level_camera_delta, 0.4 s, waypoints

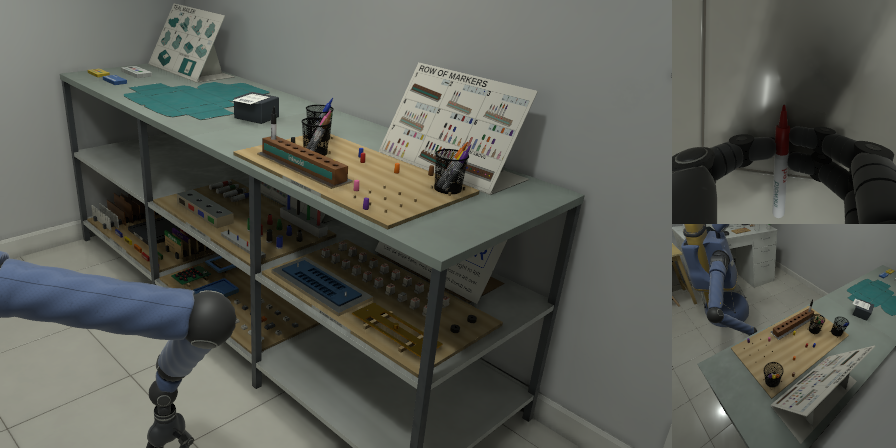R -415 1449 1379, 0 100 -1, -68 -1 -73, 11, tips 0 -19 158, 15 14 160, -15 15 160. Base. Camera 1462, 2 43 90, 100 -4 0

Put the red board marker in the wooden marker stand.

R501361500500500500489t500503499i500497499m500498499
